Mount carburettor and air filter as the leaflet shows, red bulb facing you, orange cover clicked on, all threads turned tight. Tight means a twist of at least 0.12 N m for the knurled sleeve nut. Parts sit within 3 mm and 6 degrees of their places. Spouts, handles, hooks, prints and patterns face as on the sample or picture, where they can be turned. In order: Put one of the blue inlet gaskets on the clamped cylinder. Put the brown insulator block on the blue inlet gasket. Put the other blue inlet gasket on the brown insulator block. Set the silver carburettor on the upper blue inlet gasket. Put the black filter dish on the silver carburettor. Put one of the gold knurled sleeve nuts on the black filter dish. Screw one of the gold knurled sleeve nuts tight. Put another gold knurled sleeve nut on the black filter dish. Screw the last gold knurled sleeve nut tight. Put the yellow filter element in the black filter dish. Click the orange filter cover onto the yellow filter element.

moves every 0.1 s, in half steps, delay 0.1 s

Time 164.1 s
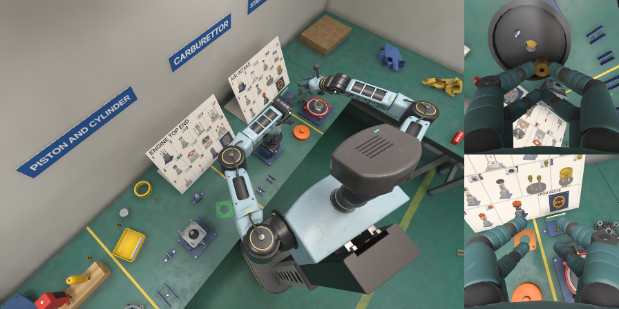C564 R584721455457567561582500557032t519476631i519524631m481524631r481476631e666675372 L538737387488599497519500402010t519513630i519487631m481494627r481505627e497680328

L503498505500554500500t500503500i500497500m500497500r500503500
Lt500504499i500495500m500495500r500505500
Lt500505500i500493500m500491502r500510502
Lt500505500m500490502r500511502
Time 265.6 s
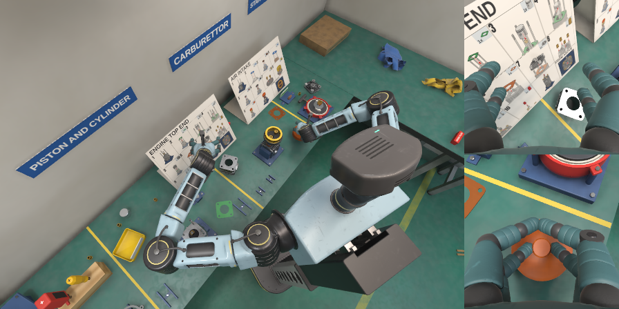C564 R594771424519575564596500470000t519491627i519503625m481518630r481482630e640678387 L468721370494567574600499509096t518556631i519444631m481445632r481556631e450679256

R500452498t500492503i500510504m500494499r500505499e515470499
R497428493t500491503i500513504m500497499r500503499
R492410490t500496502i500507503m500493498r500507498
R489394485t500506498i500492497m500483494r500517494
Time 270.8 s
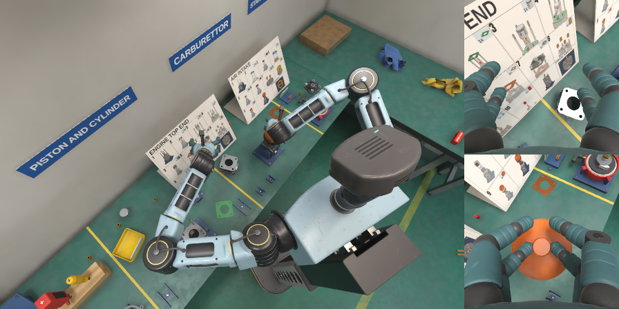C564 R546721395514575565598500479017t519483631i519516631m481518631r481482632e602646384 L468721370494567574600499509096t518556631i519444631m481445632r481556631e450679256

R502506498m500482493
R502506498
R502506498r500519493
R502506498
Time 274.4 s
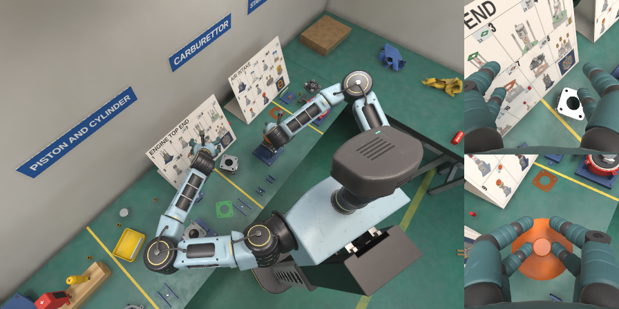C564 R546728395514575565598500479017t519483631i519516631m481518631r481483631e600650385 L468721370494567574600499508096t518556631i519444631m481445632r481556631e449680256

R502494498
R502494498
Rm500472488
hold
hold
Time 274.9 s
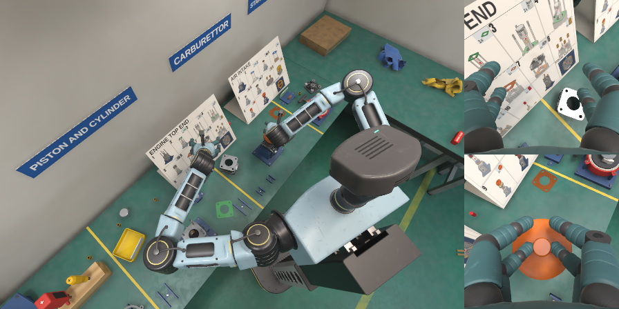C564 R546727395514575565598500479017t519483631i519516631m481518632r481482632e600649385 L468721370494567574600499509096t518556631i519444631m481445632r481556631e450680256

R502500498m500472487r500525489
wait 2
Rm500472486
Rr500526489
Rr500526488
hold
Rm500471486
Rt500493500i500507500m500478488r500520490
Rt500488500i500513500m500485490r500513492
Rm500487490r500511492
Rm500489492r500509493
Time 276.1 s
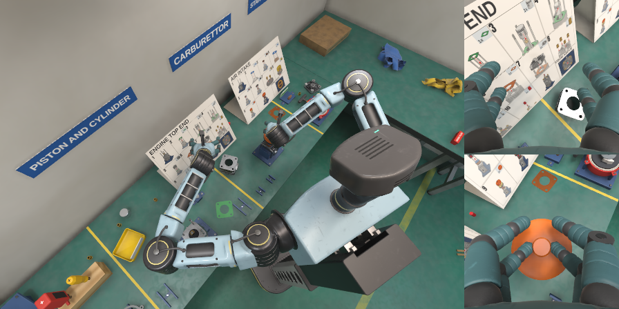C564 R546728395514575565598500479029t519477631i519522631m481518631r481482631e600649385 L468721370494567574600499509096t518556631i519444631m481445632r481556631e450680256

Rm500490494r500507495
Ri500501500m500492495r500505497
Rm500494497r500504498
Rm500496498r500502499
Rm500498499r500501500
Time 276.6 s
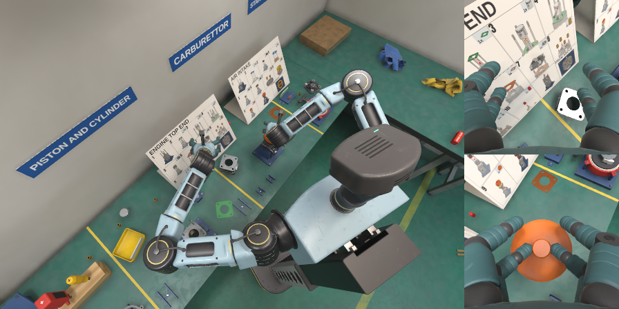C564 R546728395514574565598500479041t519471631i519529631m481518628r481481628e600650385 L468721370494567574600499508096t518556631i519444631m481445632r481556631e450679256

Rm500499500r500499500
Rm500501501r500497501
Rm500503501r500496501
Rm500504501r500493502
Rm500506502r500493502
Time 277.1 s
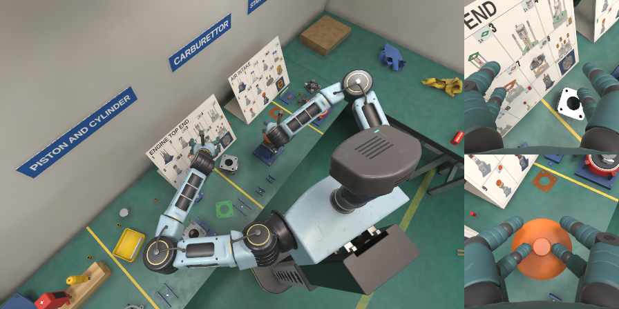C564 R546727395514575565598500479041t519471631i519529631m481521629r481478629e600649385 L468721370494567574600499509096t518556631i519444631m481445632r481556631e450679256

R504494499m500507502
R502472498
R501450496
R499434487
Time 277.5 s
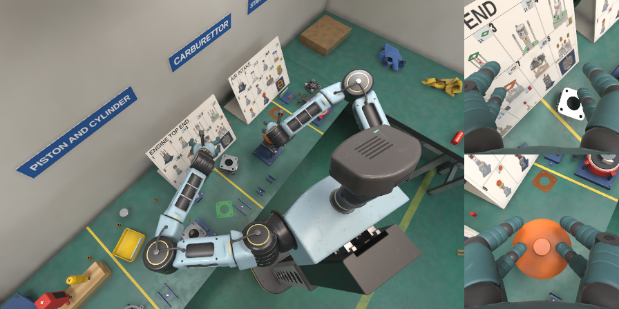C564 R546726394514575565598500479041t519471631i519529631m481527631r481472631e601649385 L468721370494567574600499509096t518556631i519444631m481445632r481556631e450680256

R498430471
R491430445
R486434419
R482434402e455452460
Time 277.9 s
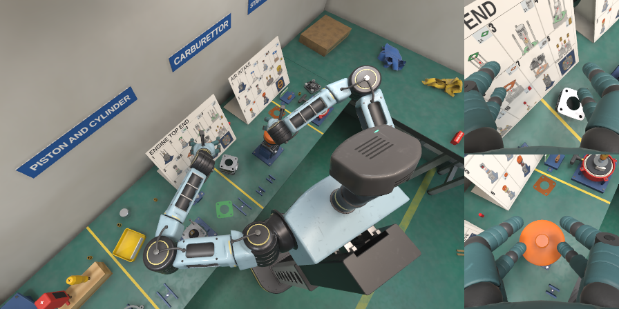C564 R545714390514575565598500479041t519471631i519529631m481528631r481472631e602643383 L468721370494567574600499508096t518556631i519444631m481445632r481556631e450679256

R481436396e450438447
R484442403e454430437
R485450413e461444443
R490460432e471462455
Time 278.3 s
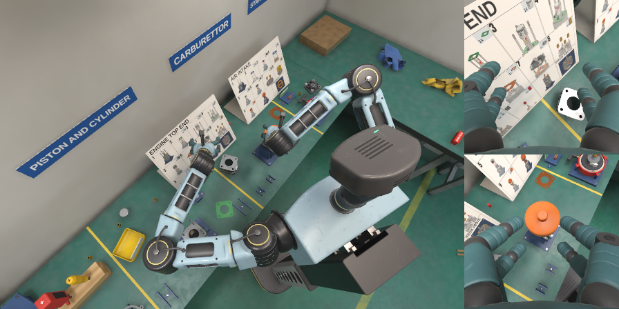C564 R541703373513574565598500479041t519471631i519529631m481528631r481472631e594633375 L468721370494567574600499509096t518556631i519444631m481445632r481556631e450679256

R494470450e481470463
R497482473
R500492488
hold
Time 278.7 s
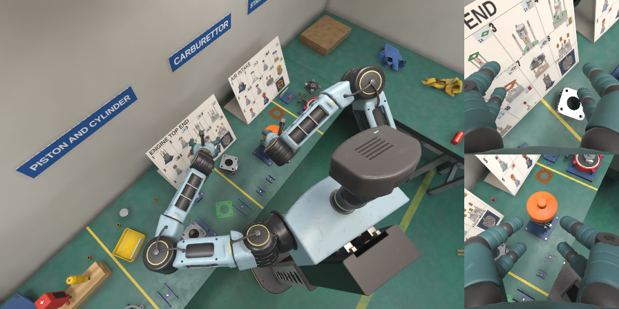C564 R539698364514574565598500479041t519471631i519529631m481528631r481472631e590627368 L468721370494567574600499509096t518556631i519444631m481445632r481556631e449680256

hold
hold
hold
hold
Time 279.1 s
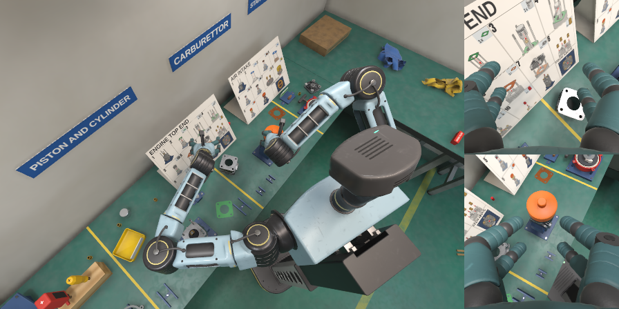C564 R539697363514575565598500479041t519471631i519529631m481528631r481472631e590627367 L468721370494567574600499509096t518556631i519444631m481445632r481556631e449680256

hold
hold
hold
hold
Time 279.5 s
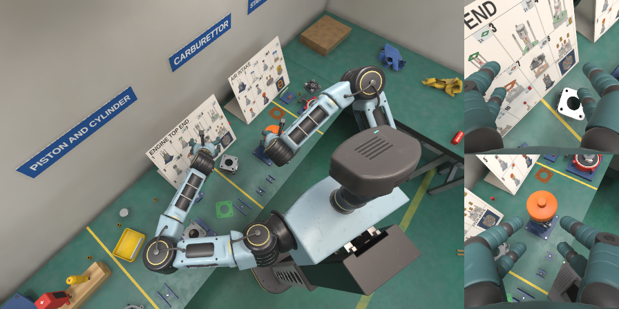C564 R539697363514575565598500479041t519471631i519529631m481528631r481472631e590627367 L468721370494567574600499509096t518556631i519444631m481445632r481556631e449680256

done
